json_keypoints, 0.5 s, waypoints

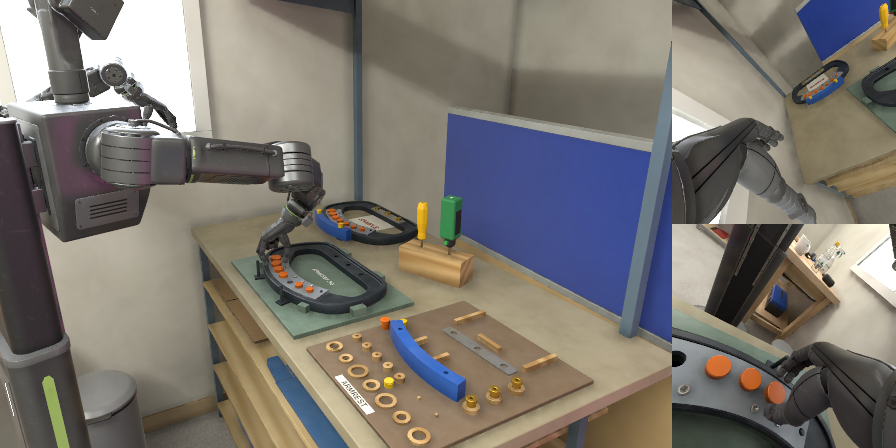R 482 -13 58, 3 2 -100, -80 60 -1, 35, tips 13 15 105, 20 63 105, 6 63 105, -8 34 55, -18 33 49. L 383 402 367, 0 0 -100, -100 0 0, 81, tips 13 10 103, 18 -89 104, 3 -90 105, -11 -90 102, -24 -88 86. Base. Camera -247 -1087 609, 62 71 -33, 74 -67 -2
{"right": {"points": [477.9, -15.7, 177.6, 504.1, -29.6, 58.0, 459.9, 3.9, 57.3], "thumb": [13.1, 15.0, 105.0], "index": [19.9, 62.8, 105.3], "middle": [5.6, 63.3, 104.8], "ring": [-8.3, 33.8, 54.9], "little": [-18.0, 33.2, 49.1]}, "left": {"points": [382.3, 402.0, 487.4, 332.6, 401.6, 367.2, 433.2, 401.6, 367.7], "thumb": [12.7, 10.4, 103.3], "index": [17.7, -89.1, 104.2], "middle": [3.3, -89.5, 105.2], "ring": [-10.5, -90.1, 102.1], "little": [-23.6, -87.9, 85.7]}, "base": [0.0, 0.0, 0.000]}

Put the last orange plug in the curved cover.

{"right": {"points": [477.9, -15.0, 230.6, 504.2, -29.1, 111.0, 459.5, 4.7, 110.3], "thumb": [13.3, 15.3, 105.0], "middle": [5.6, 63.4, 104.8], "ring": [-8.4, 34.0, 55.0], "little": [-17.8, 33.1, 49.8]}, "left": {"points": [382.2, 401.7, 488.5, 332.6, 401.4, 368.2, 433.2, 401.4, 368.8]}}
